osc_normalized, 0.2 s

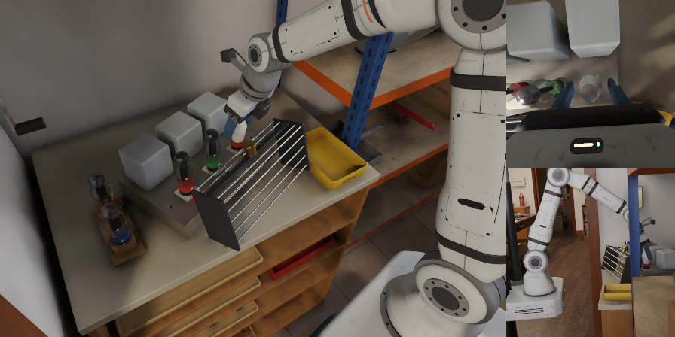R 588 16 126, 33 8 -94, 22 -98 -1, 64. Camera 89 427 649, 51 -47 -72, -66 -75 3

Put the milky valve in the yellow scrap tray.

[0.003, 0.003, -0.020, -0.005, -0.011, 0.000, 0.56]
